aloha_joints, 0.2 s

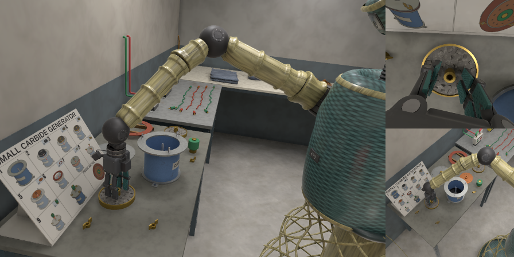R joints 115 8 34 78 -45 -52 68, 868 -31 40, 1 0 -100, -45 -89 0, 48. Torso joints 567. Camera 698 770 660, -9 -91 -41, -99 5 10
[2.007, 0.136, 0.601, 1.363, -0.793, -0.907, 1.187, 0.43, 0.567]

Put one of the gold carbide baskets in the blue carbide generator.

[2.006, 0.136, 0.601, 1.362, -0.793, -0.907, 1.186, 0.08, 0.567]
